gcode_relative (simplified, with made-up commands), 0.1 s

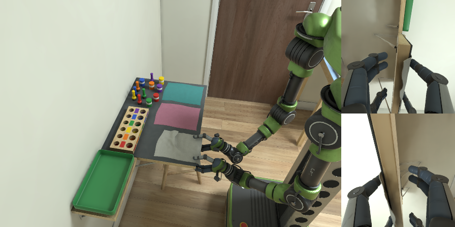R 503 -70 -25, 100 0 0, 0 0 -100, 46, tips 0 -33 146, 12 30 147, -12 30 147. L 485 71 -22, 100 0 0, 0 0 100, 44, tips 0 31 145, 12 -31 146, -12 -30 146. Base. Camera 466 843 1045, 14 -71 -69, -98 -19 0

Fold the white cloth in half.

T1 G91 G1 X-3.0 Y0.1 Z0.0 A0.0 B0.0 C0.0 S31.4
T2 G91 G1 X0.0 Y0.0 Z0.0 A0.0 B0.0 C0.0 S29.1
